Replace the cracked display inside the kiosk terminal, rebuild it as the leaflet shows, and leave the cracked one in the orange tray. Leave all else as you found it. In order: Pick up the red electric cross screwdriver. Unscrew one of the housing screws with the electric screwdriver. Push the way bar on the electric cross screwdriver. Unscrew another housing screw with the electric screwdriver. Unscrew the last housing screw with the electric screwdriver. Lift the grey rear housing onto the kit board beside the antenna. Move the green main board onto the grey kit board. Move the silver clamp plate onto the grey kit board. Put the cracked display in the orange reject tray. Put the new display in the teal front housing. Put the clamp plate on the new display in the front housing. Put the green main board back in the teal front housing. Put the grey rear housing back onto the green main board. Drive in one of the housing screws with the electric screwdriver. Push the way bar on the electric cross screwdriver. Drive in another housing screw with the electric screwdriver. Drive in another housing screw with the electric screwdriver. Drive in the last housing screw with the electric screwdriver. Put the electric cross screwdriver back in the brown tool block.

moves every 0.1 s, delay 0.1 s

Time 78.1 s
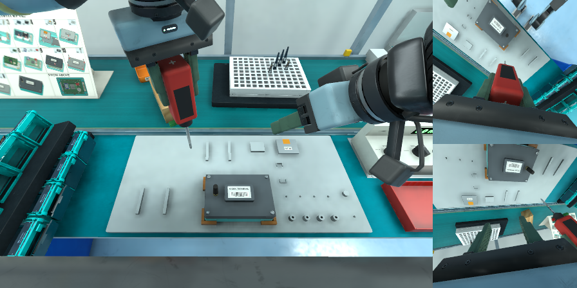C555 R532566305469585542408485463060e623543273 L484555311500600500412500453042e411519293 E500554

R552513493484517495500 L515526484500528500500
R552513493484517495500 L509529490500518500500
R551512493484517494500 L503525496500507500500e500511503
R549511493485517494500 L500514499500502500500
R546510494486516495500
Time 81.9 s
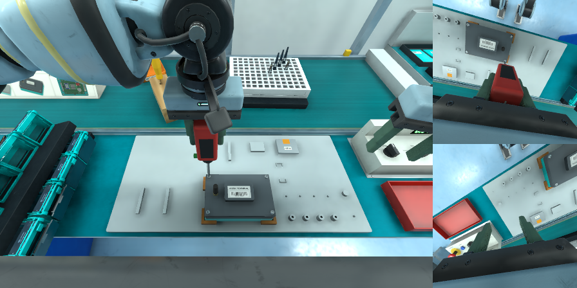C555 R582578298500600500403500526060e639543250 L495576303498600499400498500042e419530297 E500554

L500508500
L500508500
L500508500
hold
hold
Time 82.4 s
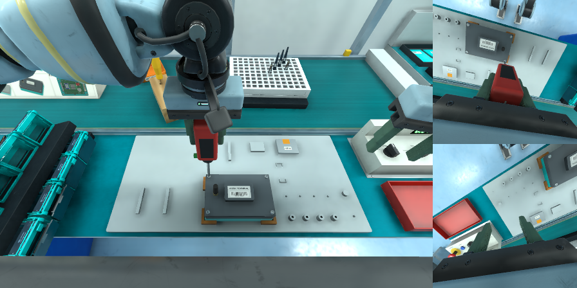C555 R582578298500600500403500526060e639543250 L495576303498600499400498500042e419530297 E500554

L500508500
L500508500
hold
hold
L500508500
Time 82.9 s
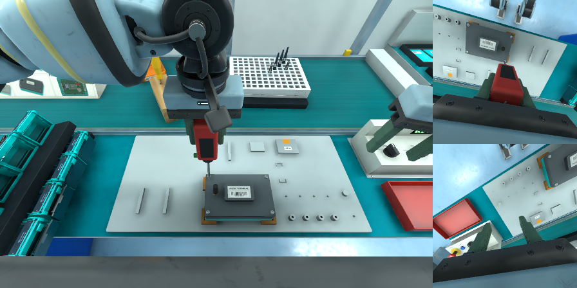C555 R582578298500600500403500526060e639543250 L495576303498600500400498500042e419530297 E500554

hold
hold
hold
L500508500
hold
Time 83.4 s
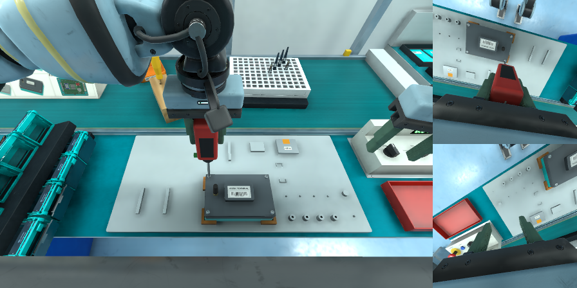C555 R582578298500600500403500526060e639543250 L495575303498600500400498500042e419530297 E500554

hold
hold
hold
hold
hold
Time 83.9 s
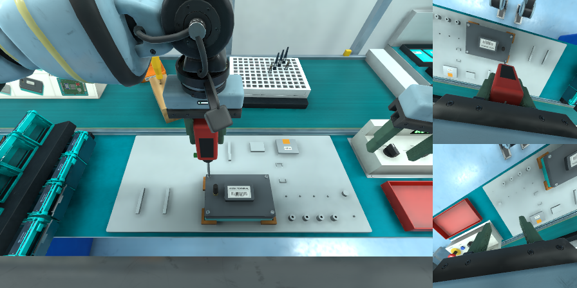C555 R582578298500600500403500526060e639543250 L495575303498600500400498500042e419530297 E500554

hold
R500500501500505500500 L500499500
R500500501500510500500 L500490498
R500500501500513500500 L500486486
R500500499500516500500 L500488471
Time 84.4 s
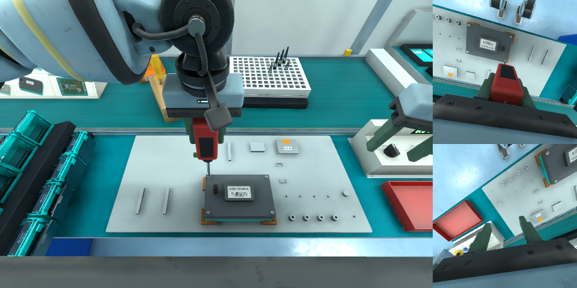C555 R582578298500600500406500533060e639543249 L495574302498600499400498500042e419529297 E500554

R500500499500517500500 L500494459
R500500500500517500500 L500498454
R500501500500518500500e500498500 L500505462
R500501500500518500500 L500510475e502501501
R500500500500518500500 L500508488e501500501
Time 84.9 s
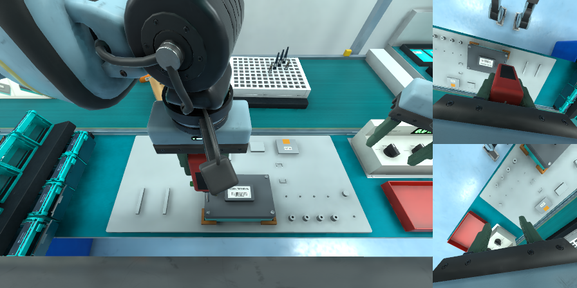C555 R582578298500600500421500561060e639543250 L495572283499600500400499500042e419526297 E500554

R500500500500518500500 L500502497
R500500500500518500500
R500500500500517501500
R500500500500517501500
R500500500500518500500
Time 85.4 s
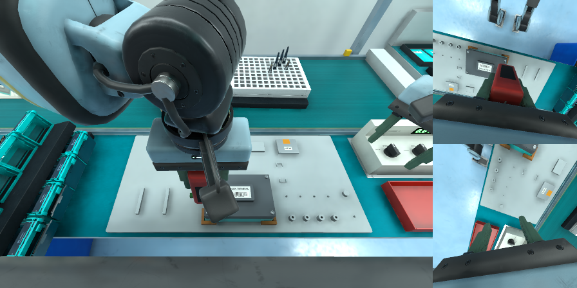C555 R582578298500600500446500584060e639542250 L495574280499600499400499500042e419527297 E500554

R500500500500517500500
R500500500500516500500
R500500500500513500500
R500500500500510500500
R500500500500506500500
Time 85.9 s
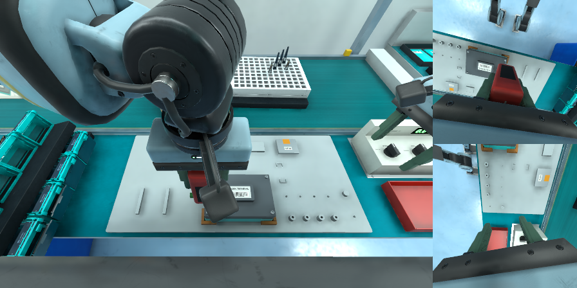C555 R582577298500600500475500597060e639543250 L495574280499600499400499500042e419527297 E500554

hold
hold
L500500500
L499502500
L499505501
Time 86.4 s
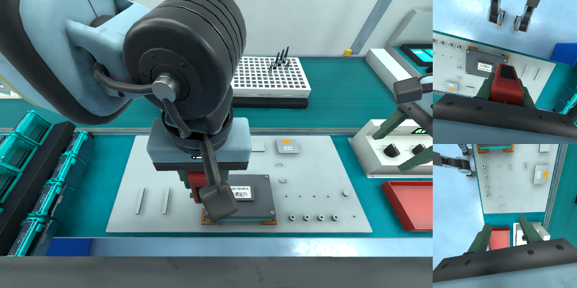C555 R582577298500600500480500598060e639543250 L495574280499600499400499500042e419527297 E500554

L499506501
L499506500
L499506500
R500501500 L500507500
hold
